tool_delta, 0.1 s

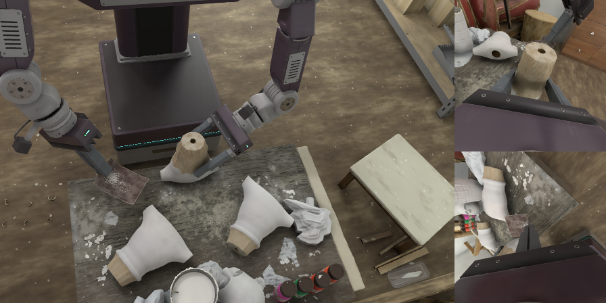R -162 788 394, 45 87 -19, -80 49 34, 2. L 31 811 451, -76 48 -45, -51 -1 86, 74. Camera 1341, 13 85 50, 99 -15 0

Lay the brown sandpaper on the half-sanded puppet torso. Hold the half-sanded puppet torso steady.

R500500501500500500499 L498500502501499501491
